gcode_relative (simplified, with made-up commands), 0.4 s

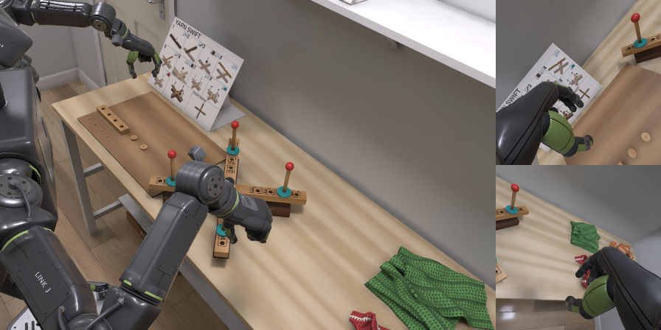R 459 -341 320, -1 0 -100, 100 -4 -1, 22, tips 15 21 124, 15 73 125, 7 44 74, -9 40 66, -21 39 59. L 395 416 268, 0 0 -100, -100 -4 0, 50, tips 15 -15 124, 24 -79 125, 6 -80 125, -10 -40 66, -21 -39 59. Base. Camera 204 -833 1023, 32 66 -67, 93 -36 9

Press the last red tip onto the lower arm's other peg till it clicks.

T1 G91 G1 X0.4 Y0.0 Z-0.2 A0.0 B0.0 C0.0 S21.6
T2 G91 G1 X-0.4 Y1.5 Z-0.1 A0.1 B-0.2 C0.2 S49.8
